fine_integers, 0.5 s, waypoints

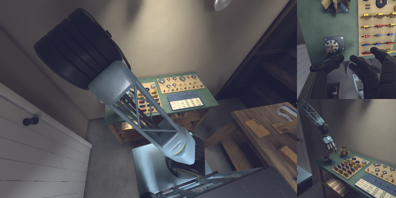R 609 220 187, 11 -9 -99, -22 -97 6, 16, tips 0 -19 176, 30 79 178, 0 20 178, -30 19 178. Camera 13 184 903, 60 -16 -79, -26 -96 0
60865,22048,18703,30396,-3333,1816,1586,0,-1895,17597,3034,7880,17796,0,2021,17808,-3034,1870,17771

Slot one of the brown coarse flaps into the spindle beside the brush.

62835,12954,18627,30182,6462,2119,1569,0,-1884,17621,3034,7947,17812,0,2042,17781,-3034,1908,17793
